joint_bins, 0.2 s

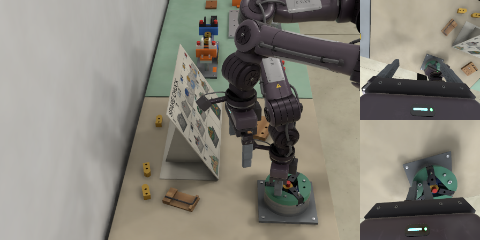R joints 92 8 -124 103 -57 -6 27, 360 -18 94, 0 -1 -100, -42 -91 1, 15. L joints 124 19 -116 92 -76 31 159, 506 82 367, 0 0 -100, 0 -100 0, 110. Torso joints 890. Base. Camera 757 979 1161, -10 -79 -61, -98 16 -5

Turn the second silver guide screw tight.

135 125 120 130 137 133 49 35 128 128 128 128 128 128 128 255 128 128 128 128
